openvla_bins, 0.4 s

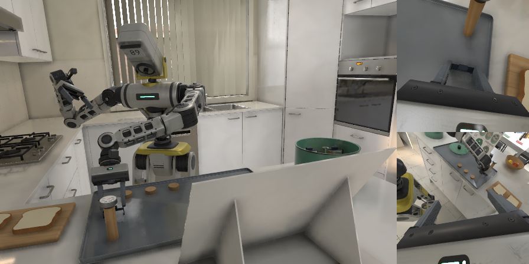R -527 -130 1170, 68 63 -37, -34 -17 -92, 110. L -262 221 799, 21 88 -43, -96 10 -26, 52. Base. Camera 430, -4 -97 -23

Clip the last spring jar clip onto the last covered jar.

128 128 128 128 128 128 255 128 129 128 128 128 128 27 128 128 128
